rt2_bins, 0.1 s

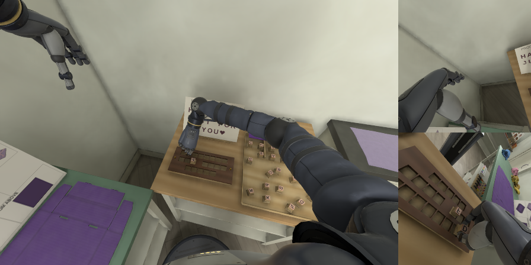R 525 -56 59, 19 16 -97, -90 43 -10, 4, tips 15 34 124, 15 62 125, 6 45 62, -10 42 56, -22 42 51. L 537 203 474, 0 0 -100, -100 0 0, 96, tips 15 12 123, 21 -106 124, 4 -106 125, -13 -107 122, -28 -104 102. Base. Camera 125 -16 666, 63 -13 -77, -21 -98 0

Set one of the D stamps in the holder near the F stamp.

0 127 128 126 128 128 128 255 128 128 128 128 128 128 128 128 128 128 128 128 128 128 128 128 128 128 128 128 128 0 128 128 128 128 128 128 128 128 128 128 128 128 128 128 128 128 128 128
